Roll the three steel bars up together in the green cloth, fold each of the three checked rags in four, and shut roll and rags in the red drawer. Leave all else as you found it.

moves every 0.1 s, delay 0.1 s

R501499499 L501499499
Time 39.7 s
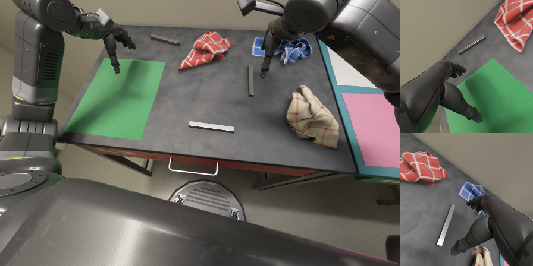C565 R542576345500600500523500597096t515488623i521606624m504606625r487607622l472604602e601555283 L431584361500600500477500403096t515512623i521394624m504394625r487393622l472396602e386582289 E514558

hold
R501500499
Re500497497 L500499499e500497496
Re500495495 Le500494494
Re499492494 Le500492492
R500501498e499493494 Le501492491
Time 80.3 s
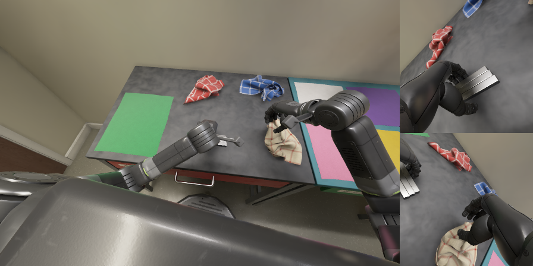C558 R563611328500600500469500595031t515524624i521570626m504570626r487571622l472572609e611598249 L507636326499600500483500401058t515490624i522417625m504417626r487416622l474418611e436623278 E514558

Ll499496498
Ll499496498
hold
Lt500495500m501500500r500504500l499496498
Lr500505500l499496498
Lt500495500r500501500l499496498
Lt500495500r500499500
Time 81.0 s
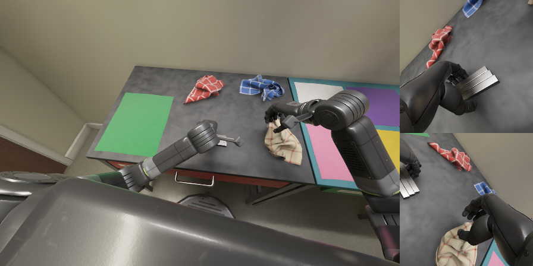C558 R563611328500600500469500595031t515524624i521570626m504570626r487571622l472572609e611598249 L507636326499600500483500401054t515486624i522417625m504417625r487418622l473418611e436623278 E514558

Lr500499500l499497498
Lt500496500l499497498
Lt500497500l499492498
Lt500497500
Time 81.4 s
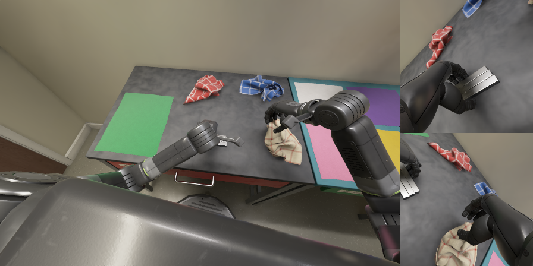C558 R563611328500600500469500595031t515524624i521570626m504570626r487571622l472572609e611598249 L507636326499600500483500401049t515481624i522417625m504416625r487417622l473418611e436623278 E514558

Lt500497500i499500500
hold
Lt500497500
hold
Lt500501500
Lt500495499i500505500m500502500r500501500
Lt501483495i500511499m500506499r500503500l500501500
Lt503470490i500518498m500509498r500504499
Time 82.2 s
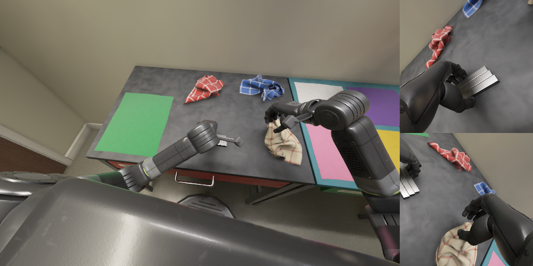C558 R563611328500600500469500595031t515524624i521570626m504570626r487571622l472572609e611598249 L507636326499600500483500401045t515477624i521417625m504417625r487417622l472410609e436623278 E514558

Lt503466487i500520497m500511498r500506499l500502501
Lt503466487i500521497m500511498l500503501
Li499521497m500512498
Ll500501500
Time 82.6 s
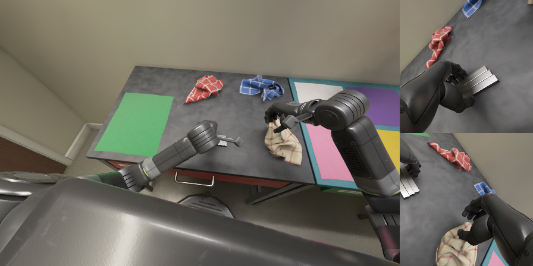C558 R563611328500600500469500595031t515524624i521570626m504570626r487571622l472572609e611598249 L507636326499600500483500401042t515475624i521419625m504418625r487418621l472413610e436623278 E514558

Lr501506500
hold
Ll500501500
Lm500511498
Lr500506499
hold
Lt504466487
hold
hold
hold
hold
hold
hold
hold
hold
hold
hold
hold
Lt503466487
hold
hold
hold
hold
hold
hold
hold
hold
hold
hold
hold
hold
hold
hold
hold
hold
hold
hold
hold
hold
hold
hold
hold
hold
Li500521496
hold
hold
hold
hold
hold
hold
Lm501511498
hold
hold
Lm500511498
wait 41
Lt504467487
hold
hold
hold
hold
hold
hold
hold
hold
hold
L499496500
L500492500
L500487501i499521496
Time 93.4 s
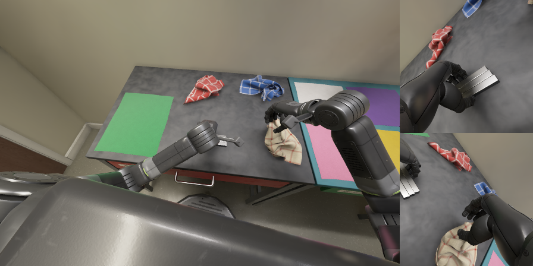C558 R563611328500600500469500595031t515524624i521570626m504570626r487571622l472572609e611598249 L507636326499600500483500402042t516476624i521419625m504418625r487418621l472414610e436623278 E514558

L500483503t502466487e505496510
L499482505
L499483507t501466487
L499484510
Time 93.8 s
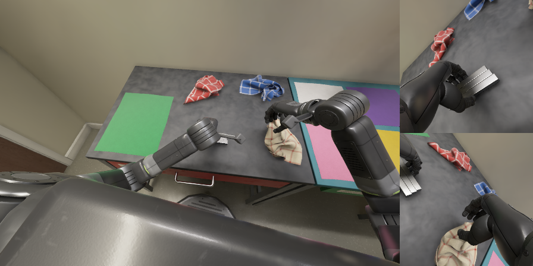C558 R563611328500600500469500595031t515524624i521570626m504570626r487571622l472572609e611598249 L507632327499600500483499401042t517476624i520419625m504419625r487419621l472414610e437622281 E514558

L498486512
L498489511t501466487
L498492508
L499494504500501499500
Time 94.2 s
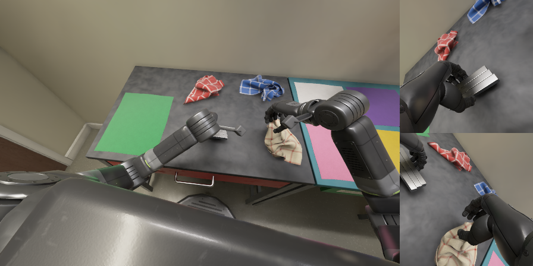C558 R563611328500600500469500595031t515524624i521570626m504570626r487571622l472572609e611598249 L506628331499600500483500401042t517476624i520419625m504419625r487419621l472414610e439620284 E514558

Lt501466487
Lt500466487
L499497499501500500500
hold
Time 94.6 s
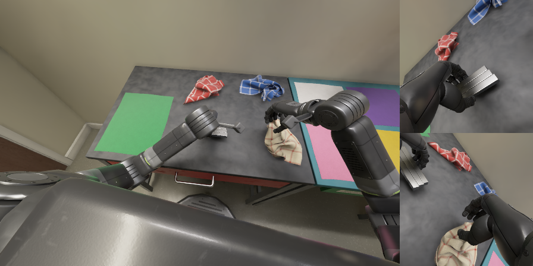C558 R563611328500600500469500595031t515524624i521570626m504570626r487571622l472572609e611598249 L507627332500600499482499402042t516476624i520419625m504419625r487419621l472414610e439620285 E514558

hold
hold
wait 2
B500501500
B499507502
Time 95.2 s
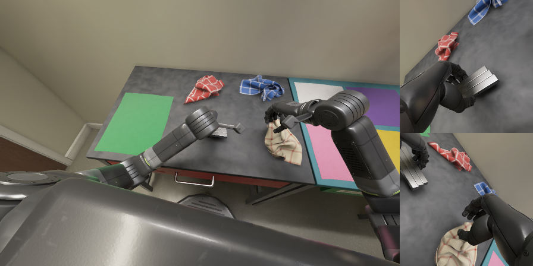C558 R563611328500600500469500595031t515524624i521570626m504570626r487571622l472572609e611598249 L506627332500600500482500402042t516476624i520419625m504419625r487419621l472414610e439620285 E514558

B498519505
B496533508
B495545511
B493554513
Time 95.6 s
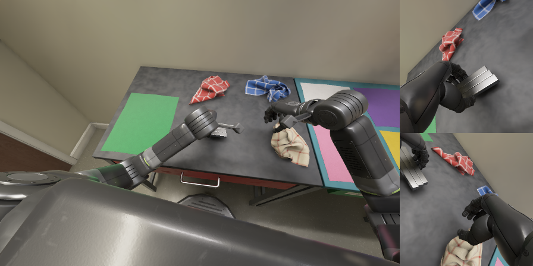C558 R561611328500600500469500595031t515524624i521570626m504570626r487571622l472572609e610598249 L505627332499600500482500402042t516476624i520419625m504419625r487419621l472414610e439620285 E514558

B492562515
L500496499 B492565516
B492567517
B492565516
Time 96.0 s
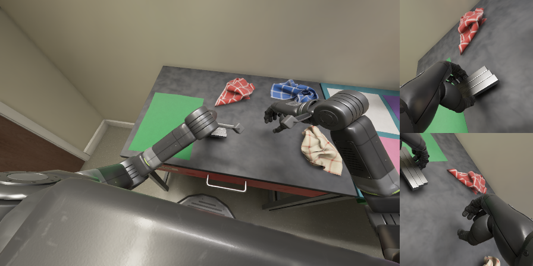C558 R562611328500600500469500595031t515524624i521570626m504570626r487571622l472572609e614598248 L506627332500600500482500402042t516476624i520419625m504419625r487419621l472414610e442620284 E514558

Lt500466487 B493560515
B494553513
B495544511
Lr501505500 B496532508
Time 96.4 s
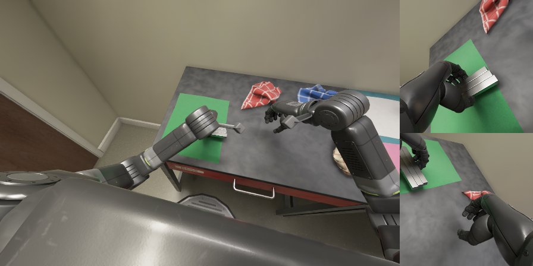C558 R563611328501600500469501595031t515524624i521570626m504570626r487571622l472572609e615598248 L507627332500600500482500402042t514476624i520419625m504419625r487419621l472414610e443620284 E514558

B498519505
hold
Lt502467487
hold
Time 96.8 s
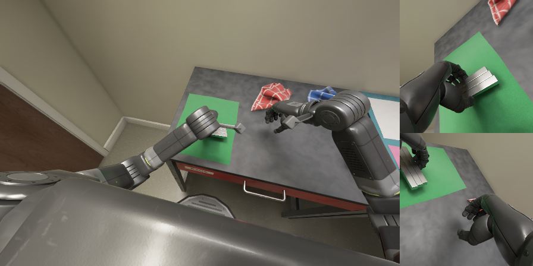C558 R564611328501600500469500595031t515524624i521570626m504570626r487571622l472572609e612598248 L507627332500600500482500402042t514476624i520419625m504418625r488418622l472414610e440620285 E514558

hold
hold
Lm501511497
hold
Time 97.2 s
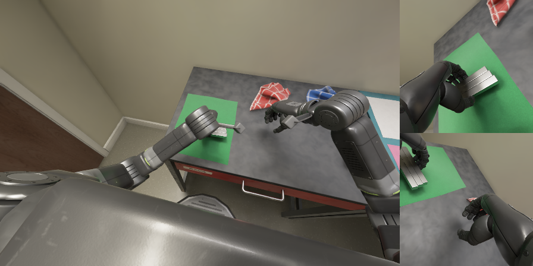C558 R563611328500600500469500595031t515524624i521570626m504570626r487571622l472572609e611598249 L506627332500600500482500402042t514476624i520419625m504418625r488418622l472414610e439620285 E514558

Lt503467487
hold
hold
Lr500505499
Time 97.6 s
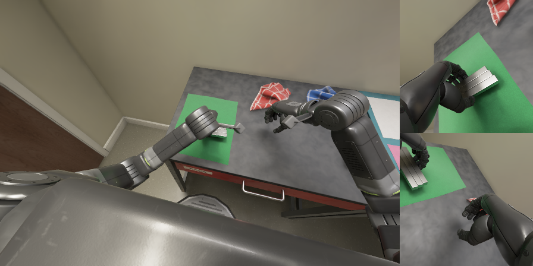C558 R563611328500600500469500595031t515524624i521570626m504570626r487571622l472572609e611598249 L506627332500600500482500402042t515476624i520419625m505419625r488418622l472414610e439620285 E514558

L499499499
hold
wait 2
Lr500505500
Li500521496
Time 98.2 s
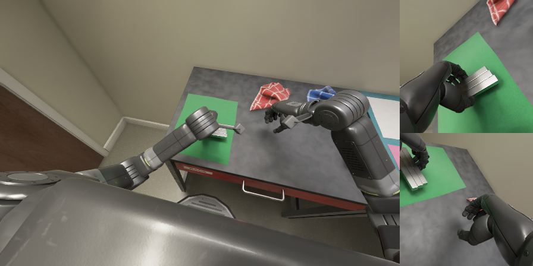C558 R563611328500600500469500595031t515524624i521570626m504570626r487571622l472572609e611598249 L507628332500600500482500402042t515476624i520419625m505419625r487418621l472414610e439620284 E514558

Lt502467488
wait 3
Lt502466487
hold
hold
Lt503466487
hold
hold
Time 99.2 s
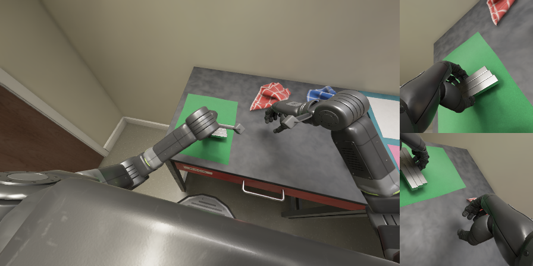C558 R563611328500600500469500595031t515524624i521570626m504570626r487571622l472572609e611598249 L507628332500600500482500402042t515476624i521419625m505419625r487418622l472414610e439620284 E514558

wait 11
Lr501505499
hold
hold
hold
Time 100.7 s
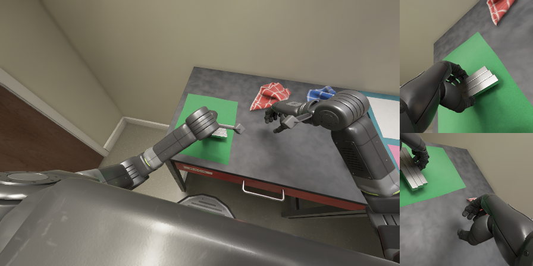C558 R563611328500600500469500595031t515524624i521570626m504570626r487571622l472572609e611598249 L507628332500600500482500402042t515476624i521419625m505419625r488419622l472414610e439620284 E514558

hold
hold
Lm500510497
Lm500510497
Lm500510498
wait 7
Lr500505500
hold
hold
hold
Lr500505499
hold
hold
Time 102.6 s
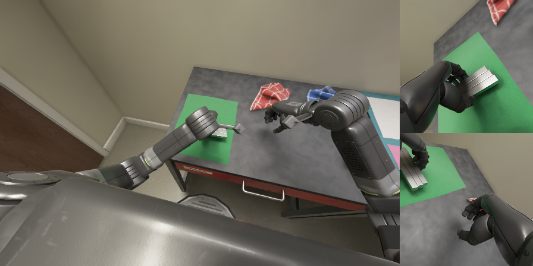C558 R563611328500600500469500595031t515524624i521570626m504570626r487571622l472572609e611598249 L507628332500600500482500402042t515476624i521419625m505419625r487419622l472414610e439620284 E514558

hold
hold
hold
hold
hold
hold
hold
hold
hold
hold
Lt502466488
hold
hold
Lt502466487
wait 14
Lt501466487
hold
hold
L498496506t502466487
L498496513
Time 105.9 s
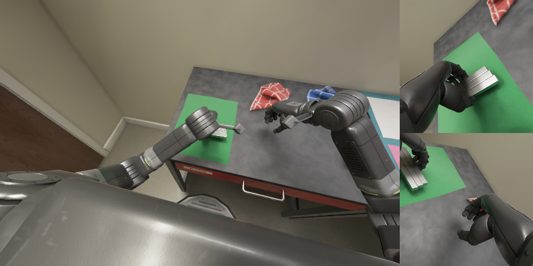C558 R563611328500600500469500595031t515524624i521570626m504570626r487571622l472572609e611598249 L507628332500600500482500402042t515476624i521419625m505419625r487419622l472414610e439620284 E514558

L497497521500501500500
L498497525
L497497528500502500500
L497497526
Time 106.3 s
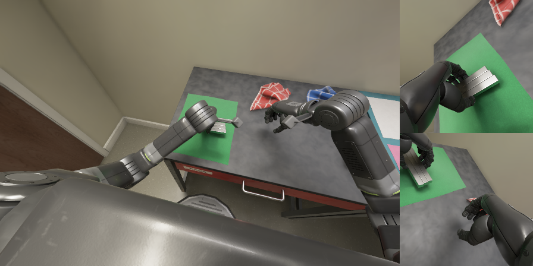C558 R563611328500600500469500595031t515524624i521570626m504570626r487571622l472572609e611598249 L506628339500600500481499402042t515476624i521419625m505419625r487419622l472414610e439619287 E514558

L497497525501502500500
L498498523
L499498522501501499500
L499499520501501499500
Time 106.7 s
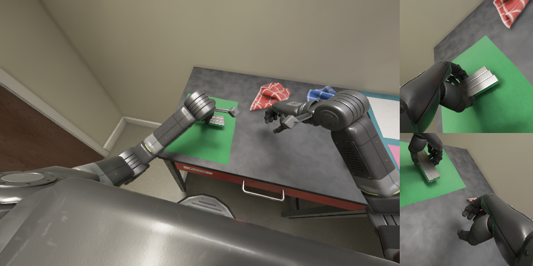C558 R563611328500600500469500595031t515524624i521570626m504570626r487571622l472572609e611598248 L505628349499600499479499402042t515476624i521419625m505419625r487419622l472414610e439616291 E514558

L500499519
L500501518501501500500
L500506515
L500510512500501500500
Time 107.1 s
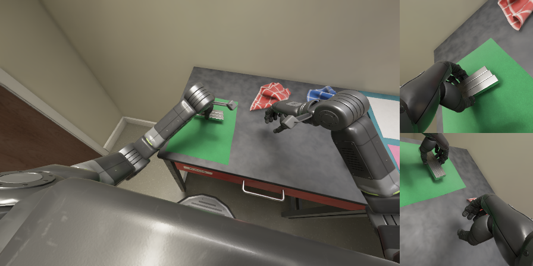C558 R563611328500600500469500595031t515524624i521570626m504570626r487571622l472572609e611598248 L505630356500600500478500402042t515476624i521419625m505419625r487419622l472414610e439615294 E514558

L500511508
L500508506
hold
hold
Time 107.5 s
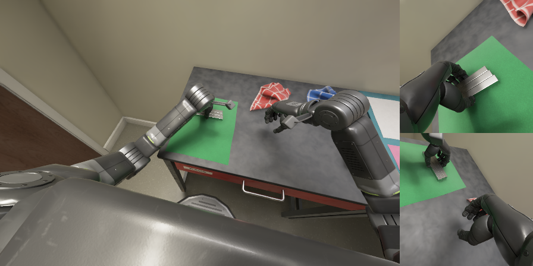C558 R563611328500600500469500595031t515524624i521570626m504570626r487571622l472572609e611598248 L506635360500600499477499403042t515476624i521419625m505419625r487419622l472414610e439615294 E514558

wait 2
L499497499
hold
Lt502469489i500519497m500509498
Lt500486496i500508499m500504499r500502500
Lt500501500i500499500m500499500r500499500
Lt500501500l500499500
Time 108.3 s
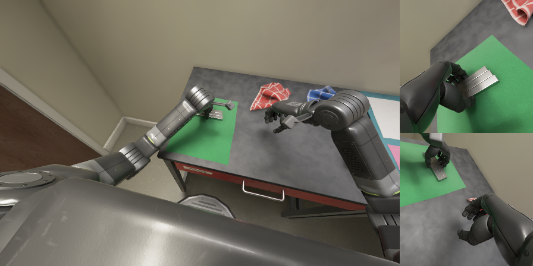C558 R563611328500600500469500595031t515524624i521570626m504570626r487571622l472572609e611598248 L506635361500600500477499403043t515477624i521419625m504418625r487418622l472414610e439615294 E514558

Lt500501500i500498500m500498500r500498500l500498500
Lt500501500i500498500m500498500r500497500l501500500
Lt500503500i500496500m500496500r500496500l500497499
Lt500511500i500495500m500495500r500496500l500495498
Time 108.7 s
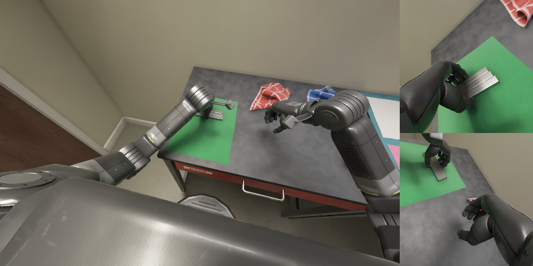C558 R563611328500600500469500595031t515524624i521570626m504570626r487571622l472572609e611598249 L506635361500600500477500403048t515479624i521416625m504416625r487416622l473413610e440614295 E514558

Lt500510500i500497500m500497500r500498500l500497499
Lt500507500i500501500m500501500r500501500l501500500
Li500503500m500503500r500503500l500501501
Li500504500m500504500r500504500l500502501
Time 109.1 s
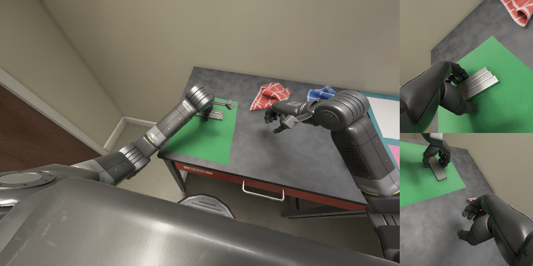C558 R563611328500600500469500595031t515524624i521570626m504570626r487571622l472572609e611598249 L506635361500600500477500403060t515489625i521414625m504413625r487414622l473410609e439614295 E514558

Li500503500m500504500l500503500
Ll499502500
Ll500503500
Li500501500
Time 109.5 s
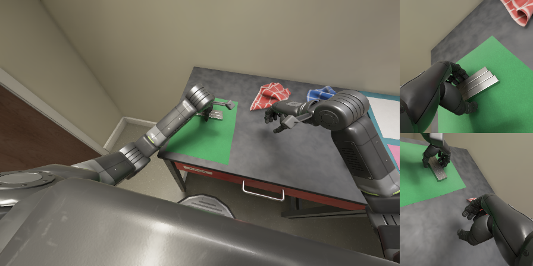C558 R563611328500600500469500595031t515524624i521570626m504570626r487571622l472572609e611598249 L506635361500600500477500403057t515489625i521417625m504417625r487417622l472413609e439615295 E514558

R498500501t500497500i500503500m500503500r500503500l500503500 L499496500500501500500
R496503505500499500500 L499486500500502500500
R492506510500497500500l500503500 L499477501501505500500t500497500i500504500m499500500r500504500l500503500
R488508518501494500500 L498475504501509500500t500491500i500505500r500505500l500509500
R484509524501492500500 L495481508500513500500t500491500i500505500m500499500r500505500l500505500
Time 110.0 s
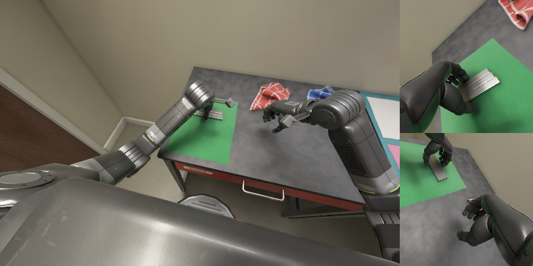C558 R562612330500600500468500595036t515521624i521572626m504573626r487574622l472575609e610598250 L506631361500600500475500403056t515489625i521418625m504418625r487418622l473416609e439613296 E514558

R482508530500490500500 L492487514499516500500t500496500i500505500r500505500l500503500e484487515
R480507533500490500500 L489492518499518500500t500497500i500505500r500505500l500503500
R480505535500489500500 L486493522500519500500t500499499i500501500m500501500r500503500l500502500
R480505535501489500500 L485494524500518499500t501488498i500505500m500504500
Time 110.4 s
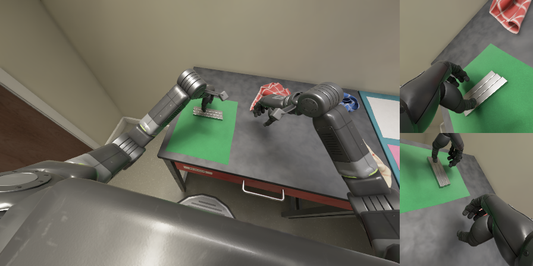C558 R556616340500600500457500590037t515521624i521573626m504573626r487574622l472575609e604599259 L504626366499600500457499410045t515481625i521425625m504417625r487424622l473422610e435609302 E514558

R480504534501489500500 L484495525500518499500t500499500i500502500m500503500r500501500l500501500
R481505534501490500500 L485496525500518499500m500505500
R482505532500490500500 L485497523501518500500i500499500m500505500
R484506530501490500500 L487497521501518500500m500505500
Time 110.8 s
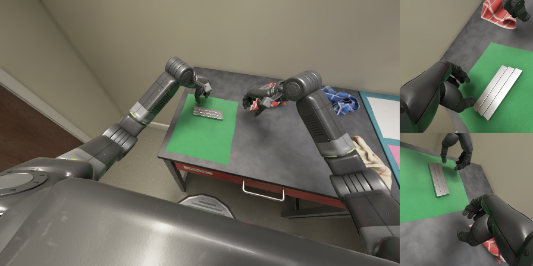C558 R548618353500600500444500583037t515521624i521573626m504573626r487574622l472575609e597597270 L498624375500600499436499423038t515477624i521428625m504420625r487426622l472424609e430603307 E514558

R485506526501490500500 L489498517501518499500t500499500i501500500m500502500
R487507525501490501500 L491500515500518499500t500501500i501500500m500503500
R488508523501491501500 L492502513501517499500i500500501
R489509522501491501500 L493503513501518499500t500501500i499500500
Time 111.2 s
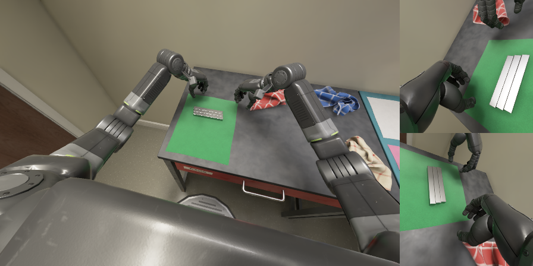C559 R543621364500600500434500575037t515521624i521573626m504573626r487574622l472575609e589594279 L494624382500600500420500440037t515479624i522427625m504425625r487427622l472424609e428598311 E514558

R489510521502491500500 L493505512501518499500
R489510520501491501500 L493505512500518499500
R490511519501491501500 L493507511500518500500
R491510517501491501500 L494508510501518500500
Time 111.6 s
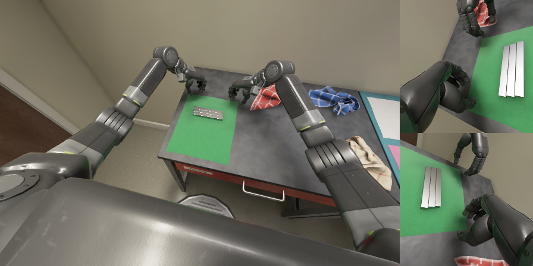C559 R538625373499600501425499567037t515521624i521573626m504573626r487574622l472575609e582590286 L491626387502600500408502460037t515480624i521427625m504427625r487427622l472424609e430593314 E514558

R493510515501492500500 L495509508501517500500
R495509512501493500500 L497508506501514499500
R496507509501494500500 L498506503500511499500
R497504506 L499505501500508500500
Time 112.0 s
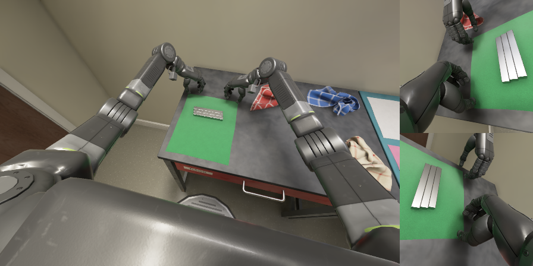C559 R535630379498600501419498558037t515521624i521573626m504573626r487574622l472575609e574586291 L489630391503600500402503481037t515480624i521427625m504427625r487427622l472424609e434588318 E514558

R498502502501498500500
hold
L500498499
hold
